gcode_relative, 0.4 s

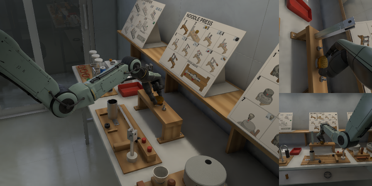R 745 247 142, 36 -30 -88, 69 73 3, 34, tips 20 20 149, 19 91 150, 8 54 76, -14 52 68. Camera 280 -692 746, 32 81 -49, 94 -35 2

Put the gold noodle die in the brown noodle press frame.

G91 G1 X0.5 Y-1.0 Z-12.1 A-0.4 B-0.3 C0.0 S18.7
